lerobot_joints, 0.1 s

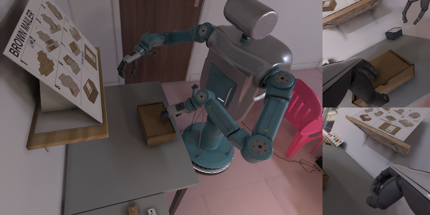R joints 35 58 -17 119 49 -56 35, 569 -285 149, 31 25 -92, 93 10 35, 36, tips 15 22 124, 21 72 125, 4 73 125. L joints 76 35 -78 127 36 -76 84, 465 25 87, -3 -29 -96, -98 19 -3, 59, tips 15 -9 124, 22 -84 125, 3 -82 125. Torso joints 220. Base. Camera 859 518 822, -38 -56 -73, -87 48 9
{"right_j1.pos": 35.5, "right_j2.pos": 58.3, "right_j3.pos": -17.5, "right_j4.pos": 119.0, "right_j5.pos": 48.8, "right_j6.pos": -55.7, "right_j7.pos": 35.0, "right_grip.pos": 37, "right_thumb_x.pos": 15.2, "right_thumb_y.pos": 22.3, "right_thumb_z.pos": 124.0, "right_index_x.pos": 21.0, "right_index_y.pos": 72.5, "right_index_z.pos": 125.1, "right_middle_x.pos": 4.3, "right_middle_y.pos": 73.3, "right_middle_z.pos": 125.2, "left_j1.pos": 76.3, "left_j2.pos": 35.1, "left_j3.pos": -78.3, "left_j4.pos": 126.6, "left_j5.pos": 36.2, "left_j6.pos": -75.8, "left_j7.pos": 83.9, "left_grip.pos": 61, "left_thumb_x.pos": 15.5, "left_thumb_y.pos": -9.1, "left_thumb_z.pos": 124.3, "left_index_x.pos": 21.7, "left_index_y.pos": -84.4, "left_index_z.pos": 125.1, "left_middle_x.pos": 3.3, "left_middle_y.pos": -81.7, "left_middle_z.pos": 125.1, "t1.pos": 220.3, "forward.pos": 0.0, "left.pos": 0.0, "turn_left.pos": 0.0}

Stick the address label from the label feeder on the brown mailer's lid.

{"right_j1.pos": 30.3, "right_j2.pos": 56.8, "right_j3.pos": -16.1, "right_j4.pos": 105.7, "right_j5.pos": 56.4, "right_j6.pos": -30.3, "right_j7.pos": 22.0, "right_grip.pos": 36, "right_thumb_x.pos": 15.2, "right_thumb_y.pos": 22.3, "right_thumb_z.pos": 125.0, "right_index_x.pos": 21.0, "right_index_y.pos": 72.1, "right_index_z.pos": 125.1, "right_middle_x.pos": 4.3, "right_middle_y.pos": 72.3, "right_middle_z.pos": 125.2, "left_j1.pos": 80.3, "left_j2.pos": 33.0, "left_j3.pos": -75.8, "left_j4.pos": 120.4, "left_j5.pos": 49.5, "left_j6.pos": -77.3, "left_j7.pos": 78.6, "left_grip.pos": 62, "left_thumb_x.pos": 15.7, "left_thumb_y.pos": -9.4, "left_thumb_z.pos": 124.2, "left_index_x.pos": 21.6, "left_index_y.pos": -84.6, "left_index_z.pos": 125.1, "left_middle_x.pos": 4.4, "left_middle_y.pos": -83.5, "left_middle_z.pos": 125.1, "t1.pos": 220.3, "forward.pos": 0.1, "left.pos": 0.2, "turn_left.pos": 0.0}
